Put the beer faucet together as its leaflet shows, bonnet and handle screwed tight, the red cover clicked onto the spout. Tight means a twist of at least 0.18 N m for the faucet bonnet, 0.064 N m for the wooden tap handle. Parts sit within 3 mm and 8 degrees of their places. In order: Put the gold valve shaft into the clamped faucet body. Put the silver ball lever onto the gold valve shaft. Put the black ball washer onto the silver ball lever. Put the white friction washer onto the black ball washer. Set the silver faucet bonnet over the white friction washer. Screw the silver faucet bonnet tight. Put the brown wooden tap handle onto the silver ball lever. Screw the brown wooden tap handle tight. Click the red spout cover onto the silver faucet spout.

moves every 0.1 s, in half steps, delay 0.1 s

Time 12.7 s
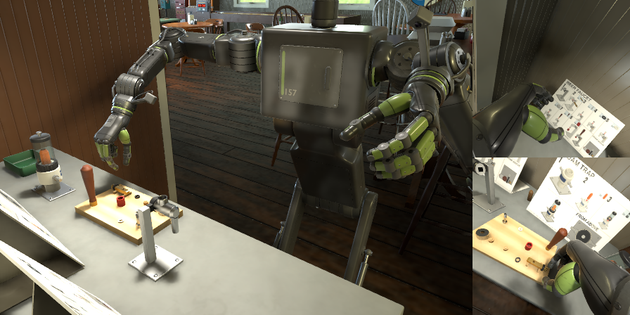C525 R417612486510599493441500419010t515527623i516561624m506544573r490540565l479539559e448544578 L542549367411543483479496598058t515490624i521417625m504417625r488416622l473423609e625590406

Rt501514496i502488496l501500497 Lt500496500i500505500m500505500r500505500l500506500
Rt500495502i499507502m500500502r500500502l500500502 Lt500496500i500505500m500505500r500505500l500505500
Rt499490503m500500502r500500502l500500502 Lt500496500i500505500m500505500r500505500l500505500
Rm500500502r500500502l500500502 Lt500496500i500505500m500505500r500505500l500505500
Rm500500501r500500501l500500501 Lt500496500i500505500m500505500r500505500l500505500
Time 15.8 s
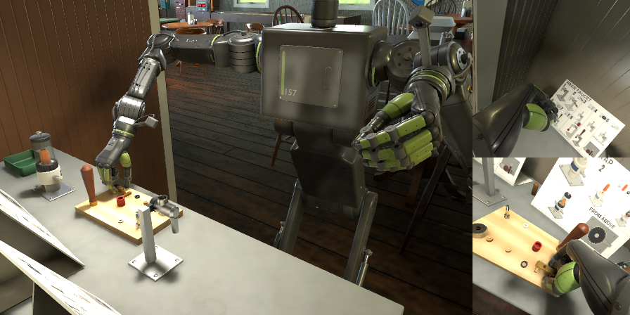C525 R418626478510599493441500419011t515528624i515565625m506544574r490540566l478539559e441545569 L542549367411543483479496598000t515459624i521449625m504450625r488449622l472447609e625590406

Rt500506500i500495500
Rt500505500i500495500
Rt500504500i501495500
Rt500501500i500499500
Rt500506498i501494498
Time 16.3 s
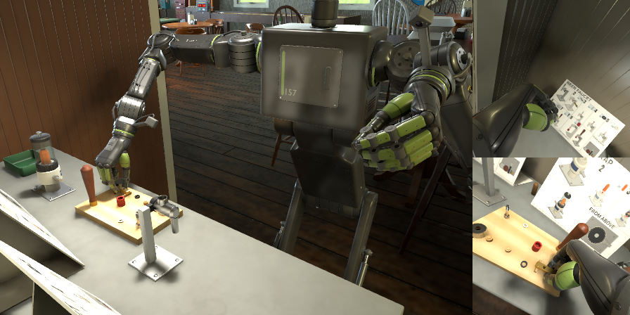C525 R418626478510599493441500419001t515535625i516560626m506544574r490540566l478539559e441545569 L542549367411543483479495598000t515459624i521449625m504450625r488449622l472447609e625590406

Rt501512495i502488495m500500497r500500497l501500497
Rt502517493i503483493
Rm500500497r500500497
Rm500500497r500500497l501501498
Rm500500497l501501498
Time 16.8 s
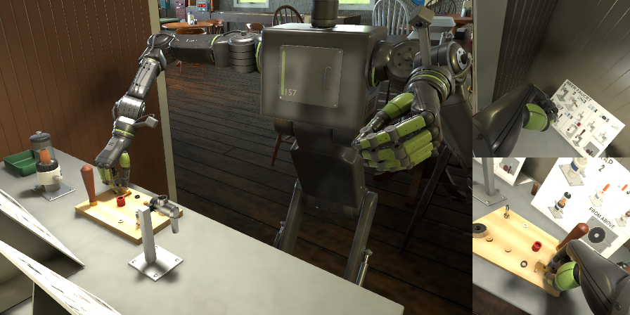C525 R418626478510599493441500419000t515537624i516558625m506544571r490540563l479539557e441545569 L542549367411543483479495598000t515459624i521449625m504450625r488449622l472447609e625590406

Rm500500497r500500497l500500498
Rm500500497r500500497l500500498
hold
R502490501m500500497r500501498l500501498 L497502505497502498500
R502472501 L480512509489504495500
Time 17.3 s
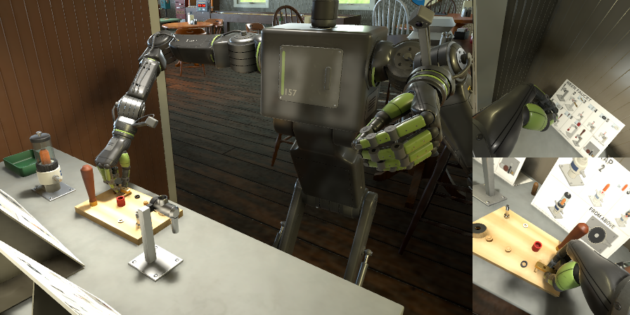C525 R418626478510599493441500419000t515537624i516558625m507544567r490540559l479540553e441545569 L542549367411543483479496598000t515459624i521449625m504450625r488449622l472447609e625590406

R504458500m500500497r500501498l500501498 L461526514479506489500
R509452496 L437544522466510484500
R522452488 L420554531457512478500
R544454471m500501499r499502499l500501500 L411560534454514476500e471532517
R564456453500502500500 L406564534449516476500e467532520
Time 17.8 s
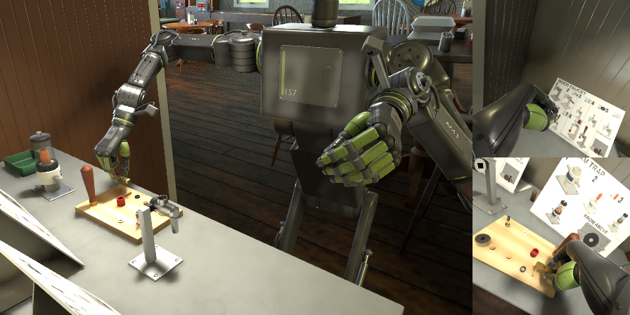C525 R420616477510599493441500419000t515537624i516558625m507544563r491541556l478541551e442545571 L529559371416549477487522597000t515459624i521449625m504450625r488449622l472447609e621596409

R577456432 L406566531449516476500e461534521
R577454416499502502500 L406566531449516476500e457530520
R568456405 L406564531449516476500e455526519
R554462397500502500500e455494383 L405566533449514476500e452522517
R535468390500504500500 L406566534449514476500
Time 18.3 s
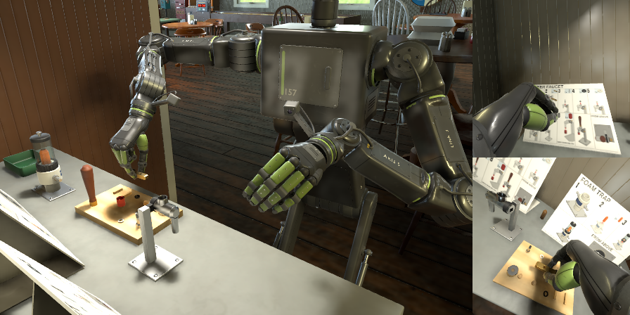C525 R438605457509599492440500420000t515537624i516558625m507545562r490543556l478542551e434546556 L502577380424555464511565575000t515459624i521449625m504450625r488449622l472447609e610604414

R521470389 L409564533452516475500
R514478401500502500500 L416560530455514477500
R512490423 L430550525460512480500e454506507
R519502450 L451536519471510487500e465500500
R519508477 L473518509484506492500
